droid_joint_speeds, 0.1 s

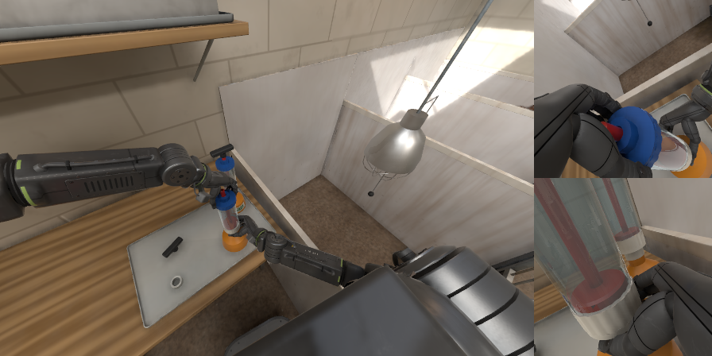R joints 1 27 -42 100 -34 -22 131, 479 -49 946, 41 79 -45, 89 -45 3, 33, tips 13 11 104, 17 58 105, 4 56 105, -10 58 102, -23 58 91. L joints 103 20 -113 101 90 -40 16, 475 -48 1132, -4 10 -99, -40 91 11, 62, tips 14 -3 105, 17 -79 105, 3 -78 105, -11 -73 103, -23 -74 92. Torso joints 899. Base. Camera 126 -33 1570, 62 -28 -73, -41 -91 0

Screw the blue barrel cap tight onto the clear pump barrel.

[-0.01, 0.00, 0.00, 0.00, 0.00, 0.00, 0.00, 0.77, 0.000, 0.000, 0.000, 0.000, 0.000, 0.000, 0.000, 0.000, 0.000, 0.000, 0.000, 0.000, 0.000, 0.000, 0.000, -0.50, -0.18, 0.62, -0.72, 0.89, -1.08, -2.73, 0.41, 0.000, 0.000, 0.000, 0.000, 0.000, 0.000, 0.000, 0.000, 0.000, 0.000, 0.000, 0.000, 0.000, 0.000, 0.000, 0.000, 0.000, 0.000, 0.00]
